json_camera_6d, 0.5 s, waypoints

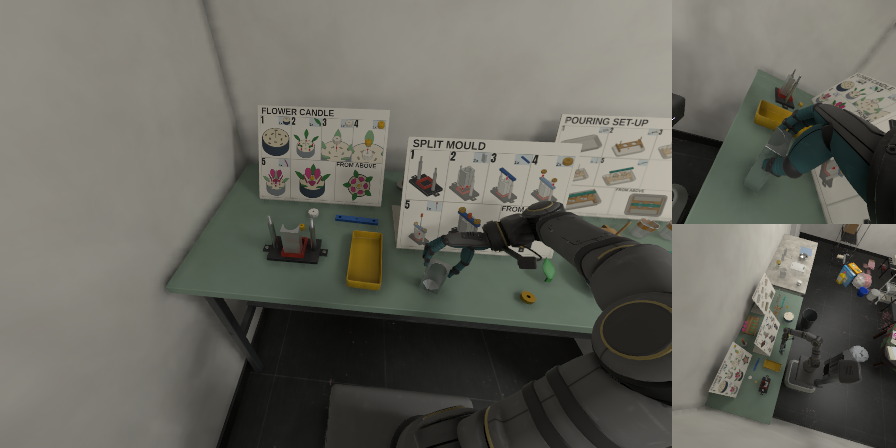R 236 98 580, -35 80 49, -86 -48 16, 41, tips 13 13 104, 20 68 105, 5 67 105. Base. Camera 553, 0 -72 -69
{"arm": {"position": [0.236, 0.098, 0.580], "rotation": [-0.361, 0.367, -0.857, -0.862, -0.481, 0.158], "gripper": 0.041, "thumb": [0.013, 0.013, 0.104], "index": [0.020, 0.068, 0.105], "middle": [0.005, 0.067, 0.105]}, "base": [0.000, 0.000, 0.000]}

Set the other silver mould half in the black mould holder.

{"arm": {"position": [0.236, 0.069, 0.552], "rotation": [-0.366, 0.364, -0.856, -0.855, -0.494, 0.156], "gripper": 0.026, "thumb": [0.015, 0.045, 0.094], "index": [0.019, 0.050, 0.102], "middle": [0.005, 0.050, 0.100]}, "base": [0.000, 0.000, 0.000]}
